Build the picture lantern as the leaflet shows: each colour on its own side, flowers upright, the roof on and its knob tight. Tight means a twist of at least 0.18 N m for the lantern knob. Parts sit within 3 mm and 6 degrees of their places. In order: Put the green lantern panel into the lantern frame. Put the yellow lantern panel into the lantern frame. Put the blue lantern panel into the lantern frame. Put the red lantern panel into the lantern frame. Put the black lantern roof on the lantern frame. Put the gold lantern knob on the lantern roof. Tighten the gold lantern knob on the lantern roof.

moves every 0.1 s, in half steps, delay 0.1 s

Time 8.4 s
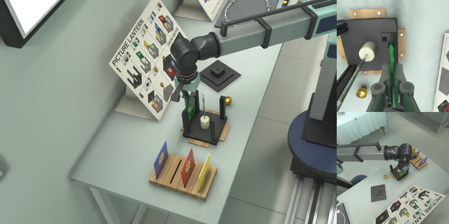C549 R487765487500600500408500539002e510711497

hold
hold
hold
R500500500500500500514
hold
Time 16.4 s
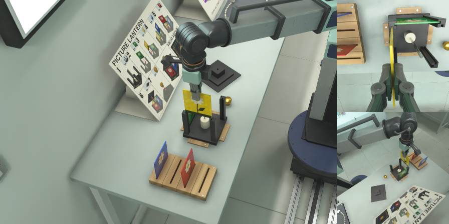C549 R494737470500600500539500592002e515686481

R500532500
R500550500
R500568500
R500580500
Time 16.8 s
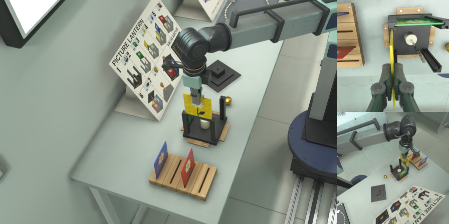C549 R494743470500600500539500592002e516692482

R500586500
R500580500
R502572500
R500556500
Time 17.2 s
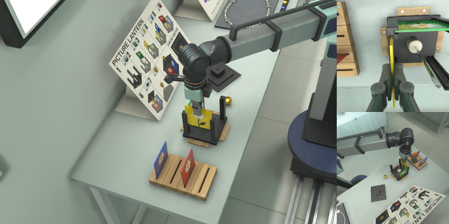C549 R494757470500600500539500592002e516704482

R500540500
R500524500
R500514500
hold
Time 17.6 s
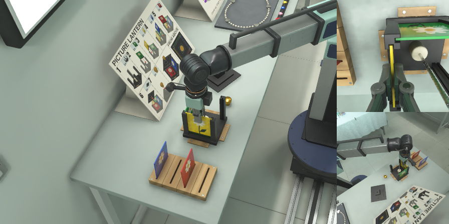C549 R494766470500600500539500592002e516712482

hold
hold
R500500500500502500514
hold
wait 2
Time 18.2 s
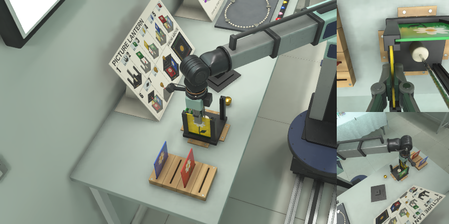C549 R494767470500600500540500592004e516712482

hold
hold
R500486500
R500462500
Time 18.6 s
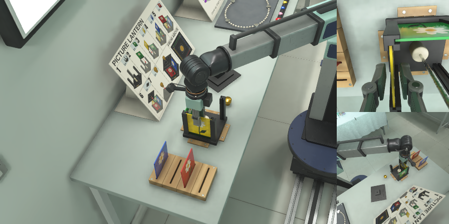C549 R494767470500600500540500592020e516712482

R498444498500492500510
R496438496500476500500
R488444490500464500500
R481452481500456500500
